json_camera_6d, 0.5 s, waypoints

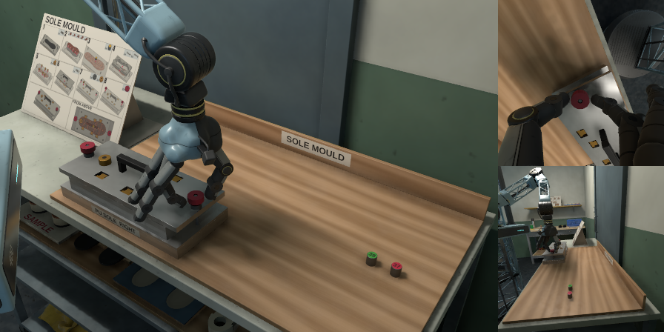R -107 56 1028, 0 83 55, -92 22 -32, 38, tips 0 -33 175, 30 116 164, 0 28 177, -30 113 167. Base. Camera 729, 0 -84 -55
{"arm": {"position": [-0.107, 0.056, 1.028], "rotation": [0.390, 0.507, -0.769, -0.921, 0.219, -0.323], "gripper": 0.038, "thumb": [0.000, -0.033, 0.175], "index": [0.030, 0.116, 0.164], "middle": [0.000, 0.028, 0.177], "ring": [-0.030, 0.113, 0.167]}, "base": [0.000, 0.000, 0.000]}

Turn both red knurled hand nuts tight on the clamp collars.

{"arm": {"position": [-0.107, 0.055, 1.028], "rotation": [0.371, 0.508, -0.778, -0.929, 0.206, -0.308], "gripper": 0.032, "thumb": [0.000, -0.029, 0.176], "index": [0.030, 0.124, 0.157], "middle": [0.000, 0.026, 0.178], "ring": [-0.030, 0.125, 0.157]}, "base": [0.000, 0.000, 0.000]}
